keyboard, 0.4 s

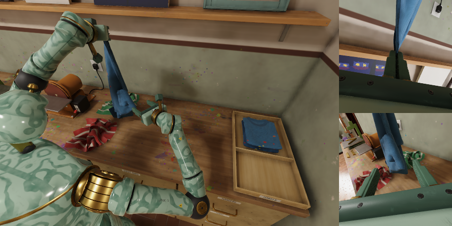R -134 474 555, -65 20 74, 75 1 66, 70. L -275 203 683, -1 35 94, -100 1 -2, 3. Base. Camera 738, -1 68 73, 100 1 0

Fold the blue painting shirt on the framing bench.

L> z3
